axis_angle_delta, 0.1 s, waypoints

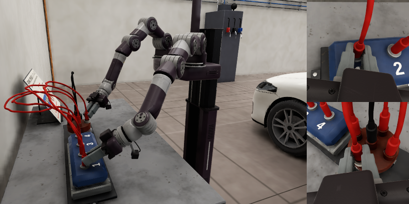R 583 92 127, 61 61 -51, 70 -71 0, 16. L 632 493 116, 82 -21 -54, -26 -96 -2, 16. Base. Camera 686 1167 510, -37 -88 -29, -92 38 2

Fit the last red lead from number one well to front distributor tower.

right position: 0.2 0.1 -0.1; rotation: -0.11 0.90 0.42 0.1; gripper: 0.0
left position: 0.1 0.1 -0.3; rotation: -0.74 -0.67 -0.07 0.1; gripper: 0.0
base: 0.0 0.1 0.0
